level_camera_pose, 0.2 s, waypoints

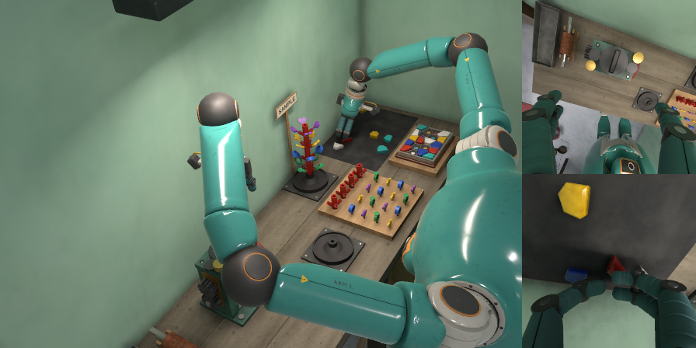R 125 1056 1459, -25 96 9, -33 0 -94, 7, tips 0 -12 129, 12 12 131, -12 11 130. L -143 772 842, 0 100 0, 34 0 94, 126, tips 0 75 145, 12 -74 147, -12 -74 147. Base. Camera 1080, -8 63 77, 99 13 0
R531764615475596509467500406007t500500500i500500500m500500500 L464693461500600500534500594126t500500500i500500500m500500500 B500500500

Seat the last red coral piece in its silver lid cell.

R531764615475596509467500406006i500499500
